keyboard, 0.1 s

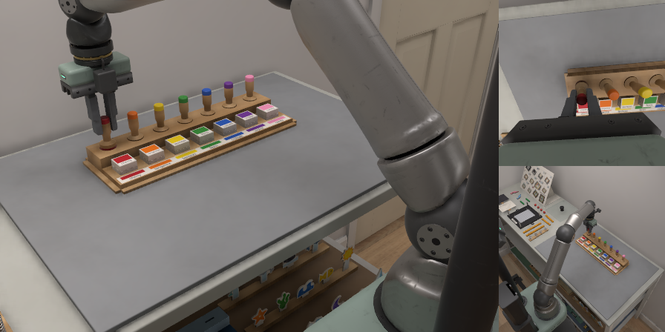R -264 423 861, 0 100 0, 77 0 63, 17. Camera 1371, -1 51 86, 100 1 0

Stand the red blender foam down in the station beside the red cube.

> f3 x9
